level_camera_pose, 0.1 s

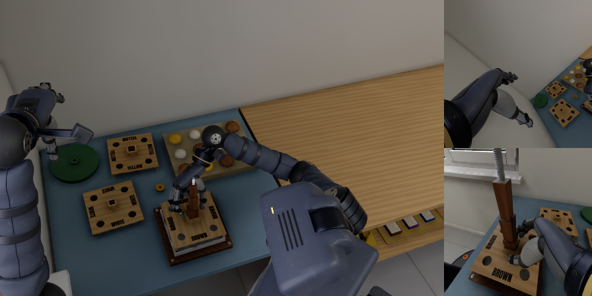R -19 1094 678, 19 81 -56, -94 -1 -33, 51, tips 15 13 125, 23 79 125, 7 80 125, -10 41 58, -22 40 53. L -272 605 541, -4 94 33, 10 34 -94, 96, tips 15 12 123, 21 -106 124, 4 -106 125, -13 -107 122, -28 -104 102. Base. Camera 1199, 5 77 64, 100 -7 0
R495773419519581444406499467051t500500500i500500500m500500500r500500500l500500500 L432651385496594533510534406096t500500500i500500500m500500500r500500500l500500500 B500500500

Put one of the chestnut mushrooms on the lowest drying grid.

R494769423519581444406499467053t501499500i500502500m500501500r500499504l500500502
